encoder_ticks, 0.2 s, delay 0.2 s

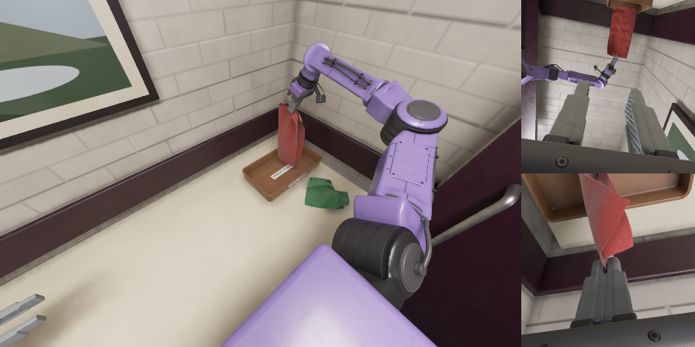R joints 136 72 46 68 -48 -90 16, 556 -595 355, 34 1 -94, -2 100 0, 3. L joints 111 71 32 86 41 -96 -98, 457 296 252, 1 -100 -9, 100 1 0, 38. Torso joints 816. Base. Head -40 49. Camera 110 -50 749, 50 -43 -75, -65 -76 0
3591,2868,2574,2816,1499,1023,2232,3,3312,2851,2414,3031,2518,961,936,38,816,0,0,2048,1591,2603

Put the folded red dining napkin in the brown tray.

3564,2866,2569,2798,1499,1055,2201,3,3312,2851,2414,3031,2518,962,936,38,816,0,0,2048,1591,2603
